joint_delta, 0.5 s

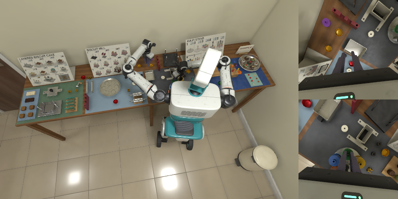R joints 101 2 -99 99 -91 73 56, 384 103 910, 16 14 -98, 67 -74 0, 14. L joints 112 58 -110 86 -78 90 -10, 497 380 963, 0 0 -100, -59 -81 0, 26. Torso joints 331. Base. Camera -494 247 2175, 45 6 -89, 10 -100 -2

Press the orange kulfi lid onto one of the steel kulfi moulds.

R501501504497507504494512 L501500500500500501500500 B500500500
